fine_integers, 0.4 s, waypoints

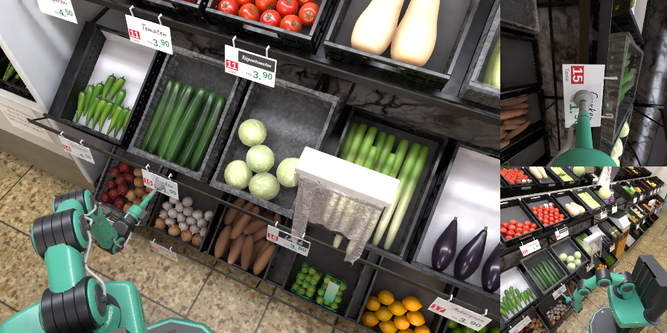R 576 -196 773, 70 -70 -15, 17 -4 98, 0. Camera -294 -276 2028, 55 -17 -82, -32 -95 -2
57649,-19586,77316,15788,7460,5064,0

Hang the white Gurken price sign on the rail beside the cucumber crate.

57738,-19709,75356,15899,7330,5095,0
